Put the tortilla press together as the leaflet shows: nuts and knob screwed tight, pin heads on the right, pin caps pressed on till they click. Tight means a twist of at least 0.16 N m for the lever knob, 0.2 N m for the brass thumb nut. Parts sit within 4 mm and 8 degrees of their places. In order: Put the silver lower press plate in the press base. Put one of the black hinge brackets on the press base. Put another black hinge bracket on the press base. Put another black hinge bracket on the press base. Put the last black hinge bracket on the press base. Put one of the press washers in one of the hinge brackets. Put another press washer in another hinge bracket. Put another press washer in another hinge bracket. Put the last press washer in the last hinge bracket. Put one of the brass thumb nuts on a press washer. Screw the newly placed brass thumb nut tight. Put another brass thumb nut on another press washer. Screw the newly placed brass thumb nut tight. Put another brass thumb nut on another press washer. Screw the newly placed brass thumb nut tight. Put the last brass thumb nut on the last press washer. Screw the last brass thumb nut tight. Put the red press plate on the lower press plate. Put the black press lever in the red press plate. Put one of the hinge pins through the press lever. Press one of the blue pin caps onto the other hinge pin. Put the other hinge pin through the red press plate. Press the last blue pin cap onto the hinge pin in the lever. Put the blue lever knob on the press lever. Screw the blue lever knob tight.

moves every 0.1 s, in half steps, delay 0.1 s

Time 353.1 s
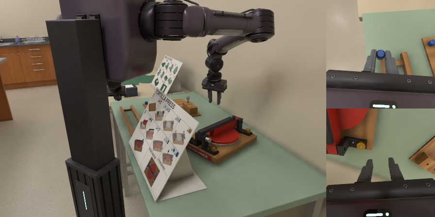C521 R559602546514596526416497554033e575506464 L425618611493571570600500510018e369511563

R446512609529492482500
R447512610529494482500e461528575
R446510609529494482500e453524579
R444510607529494482500e447526576
R446510606527494480500e440528574
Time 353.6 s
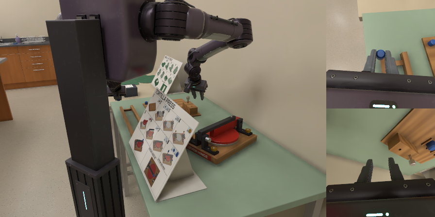C521 R543606577526582551413498549033e564513484 L425618611493571570600500510018e369512563

R450508601524494482500e432530569
R454508590519496486500e429530562
R465506568511498492500e438524548
R478504541505498496500e457518529
R491500519e478510514
